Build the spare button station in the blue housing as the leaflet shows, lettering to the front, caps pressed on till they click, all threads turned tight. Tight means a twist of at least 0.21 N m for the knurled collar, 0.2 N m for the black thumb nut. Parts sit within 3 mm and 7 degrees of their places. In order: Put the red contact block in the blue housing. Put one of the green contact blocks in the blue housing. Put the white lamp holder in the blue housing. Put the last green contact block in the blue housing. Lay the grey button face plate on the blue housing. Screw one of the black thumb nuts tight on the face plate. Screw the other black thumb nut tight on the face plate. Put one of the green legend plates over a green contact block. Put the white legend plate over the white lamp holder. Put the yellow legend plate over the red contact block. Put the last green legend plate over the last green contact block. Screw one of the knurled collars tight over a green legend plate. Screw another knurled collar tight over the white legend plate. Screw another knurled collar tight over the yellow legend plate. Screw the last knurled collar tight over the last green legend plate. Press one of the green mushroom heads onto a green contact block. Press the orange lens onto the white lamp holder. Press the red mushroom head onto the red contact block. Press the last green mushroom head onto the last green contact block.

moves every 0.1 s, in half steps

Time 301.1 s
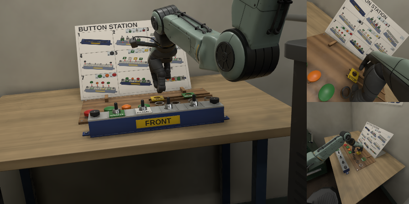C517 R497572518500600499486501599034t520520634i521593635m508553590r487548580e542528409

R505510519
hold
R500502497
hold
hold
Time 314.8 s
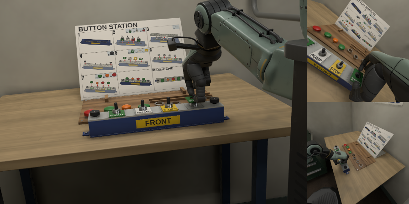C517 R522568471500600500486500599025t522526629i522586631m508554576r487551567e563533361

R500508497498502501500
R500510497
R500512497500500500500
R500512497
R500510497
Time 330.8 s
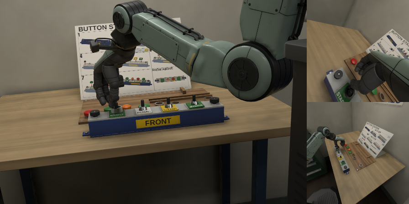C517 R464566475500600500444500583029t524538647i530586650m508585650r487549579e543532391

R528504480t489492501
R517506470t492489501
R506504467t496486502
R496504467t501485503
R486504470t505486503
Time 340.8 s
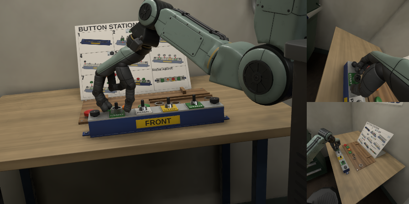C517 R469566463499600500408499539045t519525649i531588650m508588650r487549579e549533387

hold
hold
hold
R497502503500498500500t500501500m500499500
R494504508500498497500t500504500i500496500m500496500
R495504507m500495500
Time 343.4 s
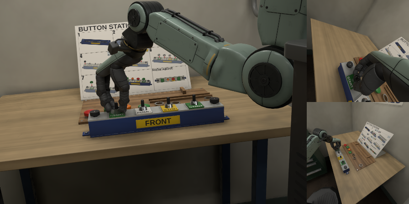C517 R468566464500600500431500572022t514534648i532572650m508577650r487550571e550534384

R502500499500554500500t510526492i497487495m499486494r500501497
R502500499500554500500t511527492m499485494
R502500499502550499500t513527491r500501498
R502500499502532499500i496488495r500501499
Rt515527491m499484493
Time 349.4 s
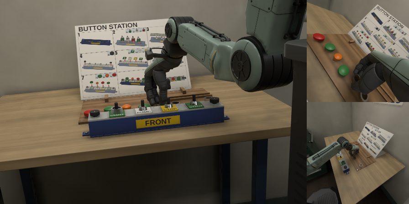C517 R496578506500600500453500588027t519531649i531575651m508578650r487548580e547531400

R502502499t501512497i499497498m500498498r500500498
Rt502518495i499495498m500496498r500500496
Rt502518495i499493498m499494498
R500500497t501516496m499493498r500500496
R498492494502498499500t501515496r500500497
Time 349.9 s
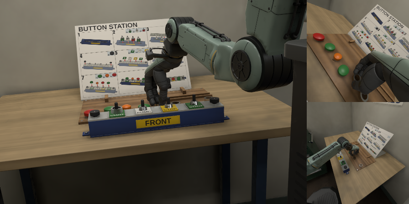C517 R496578506500600500453500588023t520535648i531576650m508579650r487548575e548531399

R497478490502496499500r500500497
R493464472500488500500i498492497r500501497
R486454445500478500500
R479452424500472500500r500501497
R476458414499470498500
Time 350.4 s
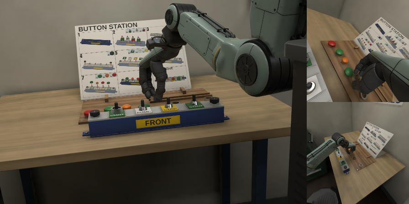C517 R493568495500600501440499580023t519535648i531576650m508579650r487549570e549532394

R473462411497470500500i499492498r500501498
R471464410498468501500
R473470411498468501500r500502498
R475476412497468500500
R480494431497476500500
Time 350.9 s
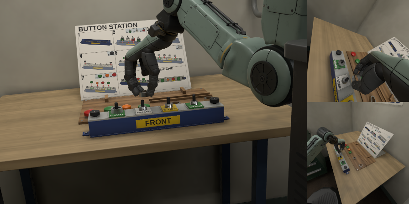C517 R487558471500600501420499559023t519535648i531576650m508579650r487552567e553534384

R488518463497486500500
R495528488
R500522497
R500512497
hold
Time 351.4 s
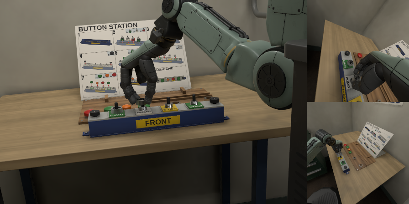C517 R485563467500600500416500554023t519535648i531576650m508579650r487552567e554534381

hold
hold
hold
R503502497
R505504496
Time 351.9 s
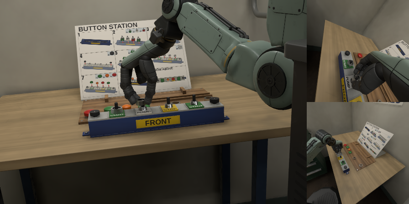C517 R485563467500600500416500554023t519535648i531576650m508579650r487552567e554534381

R503506495
R500508497
R500510497
R500510497
R500510497
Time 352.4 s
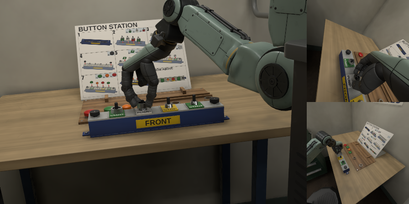C517 R486565466500600500416500554023t519535648i531576650m508579650r487552567e555534380

R500510497
R500508497
hold
R499502498
R499502498500500500500
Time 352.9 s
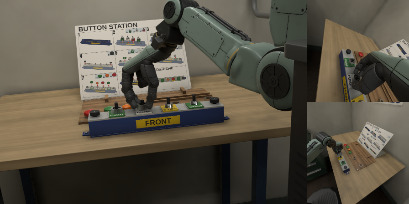C517 R486566466500600500416500554023t519535648i531576650m508578649r487552567e555534380

hold
R500502497
hold
hold
R500502497500504500500
R500502497500526500500
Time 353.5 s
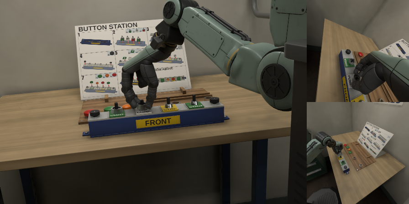C517 R486566466500600500418500558023t519535648i531576650m508578649r487552567e555534380

R500502497500548500500
R500502497502558499500
R500502500502546499500t501507499i499496499m500496499
Rt501500500i500499500m500499500
R502502499500504500500t500499500i500501500m500501500
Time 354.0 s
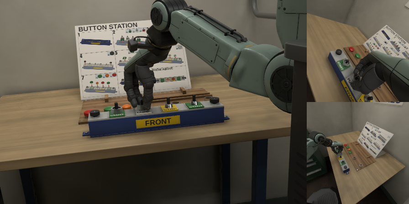C517 R485566466500600500444500583025t519533649i531576650m508579650r487552567e557534376

Ri500501500
Ri500501500m500501500
Rt500499500i500501500m500502500
Rt500496500i500506500m500505500r500500501
Rt500493500i500509500m500506500r500498505
Rt501495500i500506500m500504500r500499506
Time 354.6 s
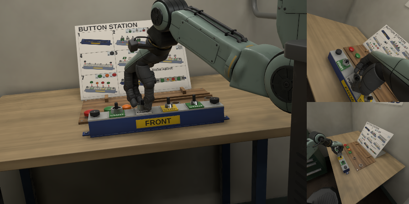C517 R486566467500600500444500583036t519529649i531583650m508584650r487551569e557534376

Rr500499506
Rr500499506
Rr500499505
Rr500499504
hold
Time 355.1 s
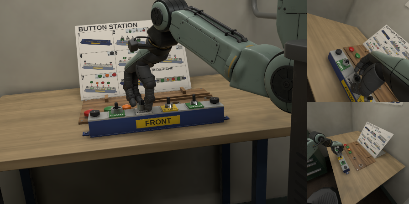C517 R486566467500600500444500583040t520527649i531585650m508586650r487549579e557534376

hold
R496502517
R493504532r500500501
R488504517
R482502497t499506499
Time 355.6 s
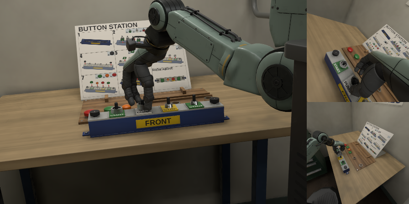C517 R484566470500600500444500583047t518519649i531585650m508586650r487549580e555534380

R477504491t500509499
R472502497t502511499
R472502507t503513499
R476500517t503515499
R485500525t500517498
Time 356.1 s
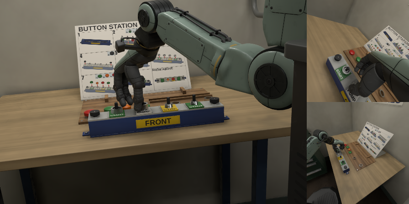C517 R478566471500600500444500583043t525524649i531585650m508586650r487549580e552534382

R496500529t497516498
R509502526t495509498
R519500523t493504499
R526500510t495498500
R527500496t497494501
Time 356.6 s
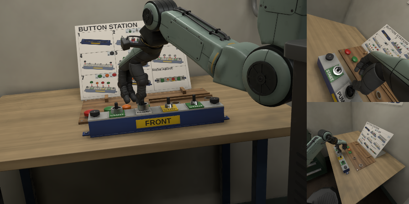C517 R481566477500600500444500583029t518538647i531585650m508586650r487549580e550534385

R524502485t499492501
R519504479t500489502
R512504470t501486503
R504504463t503483503
R492504465t506481503
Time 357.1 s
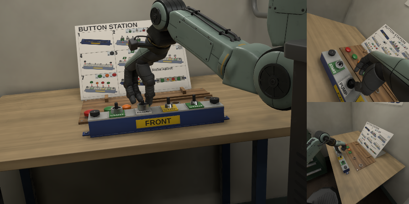C517 R485566473500600501444500583035t510532647i531585650m508586650r487549580e554534381

R481504467t511481503
R472504479t514490502
R468502493500502500500t512499501
R474502506t506504500
R481502515t499508499
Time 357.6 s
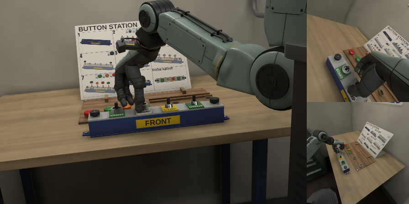C517 R478567471501600500444500583049t525518650i531585650m508586650r487549580e553534381

R490500519t495509499
R496498524t493510499
R507500525t492511499
R519500523t491509499
R531502516t488507499
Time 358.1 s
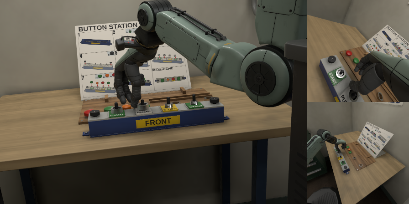C517 R478566476500600500445500583033t524534648i531585650m508586650r487549580e550533386

R537502504t487500499
R531504485t490495500
R523504474t494491501
R512504470t499490501
R502504470t503488502
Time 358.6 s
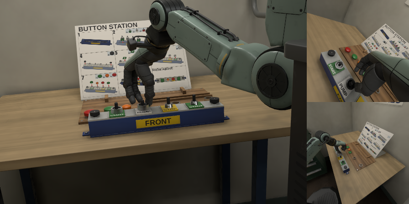C517 R485566474500600501444500583034t508533646i531585650m508586650r487549580e553534382

R492504471t505489502
R483502473t509492502
R475500482t512497502
R471500493t514502501
R473502504t513507500
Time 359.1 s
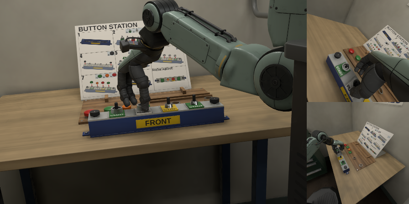C517 R480566469501600500444500583051t519515649i531585650m508586650r487549580e554534380

R476502515t509512500
R485500523t504513499
R496500527t500513499
R507500525t497510499
R518500522t495506499
